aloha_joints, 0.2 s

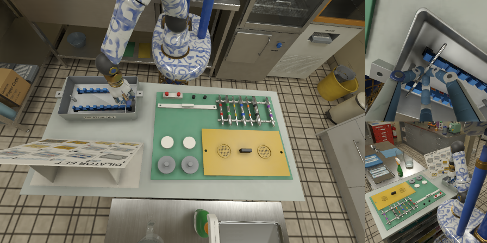R joints 13 29 -24 115 13 42 40, 392 -228 41, -7 -1 -100, 9 -100 0, 2, tips 0 -13 147, 6 4 146, -7 4 145. Torso joints 582. Base. Camera 811 1 732, -42 7 -91, -2 100 8
[0.232, 0.513, -0.418, 2.000, 0.235, 0.733, 0.693, 0.02, 0.000, -0.013, 0.147, 0.006, 0.004, 0.146, -0.007, 0.004, 0.145, 0.582, 0.000, 0.000, 0.000]

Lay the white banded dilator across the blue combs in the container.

[0.231, 0.525, -0.416, 1.995, 0.236, 0.729, 0.695, 0.00, 0.000, 0.000, 0.140, 0.001, -0.005, 0.141, -0.003, -0.005, 0.141, 0.583, 0.000, 0.000, 0.000]
